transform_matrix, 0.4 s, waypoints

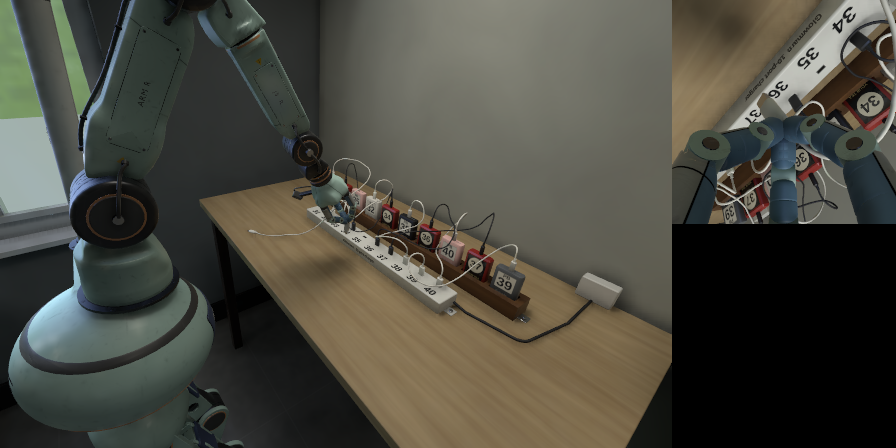R 489 -8 152, 52 -1 -85, 84 20 51, 0, tips 0 -8 147, 7 3 147, -6 3 147. Base. Camera -3 -620 556, 53 70 -48, 81 -59 3
matrix: -0.166 0.839 0.519 0.489 0.979 0.202 -0.014 -0.008 -0.116 0.506 -0.855 0.152; gripper: 0.000; thumb: 0.000 -0.008 0.147; index: 0.007 0.003 0.147; middle: -0.006 0.003 0.147
base: 0.000 0.000 0.000

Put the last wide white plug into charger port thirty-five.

matrix: 0.031 0.789 0.614 0.562 0.998 0.004 -0.055 0.025 -0.046 0.615 -0.787 0.122; thumb: 0.000 -0.001 0.143; index: -0.001 -0.001 0.142; middle: 0.003 -0.001 0.142
